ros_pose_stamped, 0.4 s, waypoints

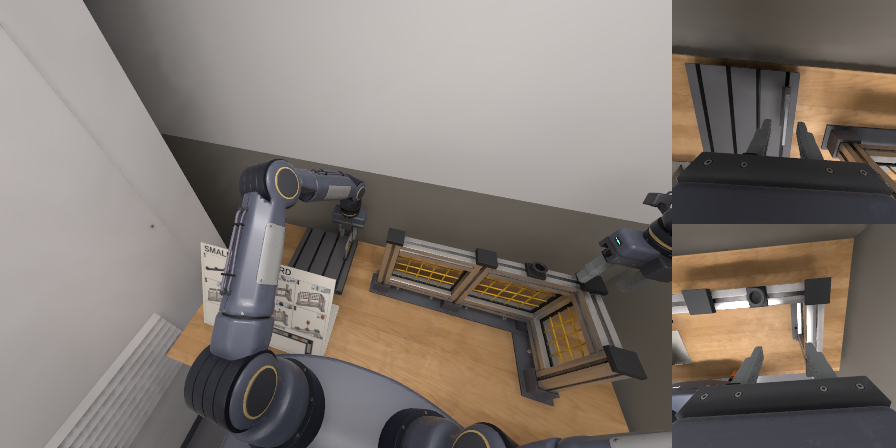R 434 -417 401, 0 0 -100, 1 -100 0, 60. L 597 151 140, 0 0 -100, 0 -100 0, 36. Base. Camera 48 23 837, 63 20 -75, 31 -95 0
right_pose: {position: {x: 0.4336, y: -0.4165, z: 0.4010}, orientation: {x: 1.000, y: 0.005, z: 0.001, w: 0.001}}
right_gripper: {position: 0.0598}
left_pose: {position: {x: 0.5970, y: 0.1510, z: 0.1400}, orientation: {x: 1.000, y: 0.000, z: 0.000, w: 0.000}}
left_gripper: {position: 0.0358}
base: {forward: 0.0000, left: 0.0000, turn_left: 0.000}

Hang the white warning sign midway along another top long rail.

right_pose: {position: {x: 0.4340, y: -0.4166, z: 0.4007}, orientation: {x: 1.000, y: 0.005, z: 0.000, w: 0.001}}
left_pose: {position: {x: 0.5966, y: 0.1498, z: 0.0910}, orientation: {x: 1.000, y: -0.001, z: 0.000, w: 0.001}}
base: {forward: 0.0001, left: -0.0001, turn_left: 0.000}
